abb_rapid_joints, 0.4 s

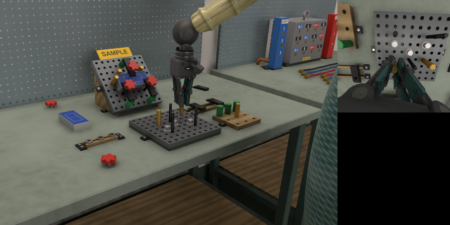R joints 136 0 46 97 -38 -56 65, 680 146 96, 1 0 -100, 9 100 0, 11. Torso joints 487. Base. Camera -300 753 489, 81 -46 -36, -48 -88 3
MoveAbsJ [136.4,0.3,45.8,97.0,-38.0,-55.6,65.0], vmax, fine, tool0;
g_MoveTo 11.0;
Set_torso [486.7];
Set_base [0.0,0.0,0.0];

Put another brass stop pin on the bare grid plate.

MoveAbsJ [136.0,0.1,45.3,97.4,-38.3,-54.5,65.2], vmax, fine, tool0;
g_MoveTo 0.0;
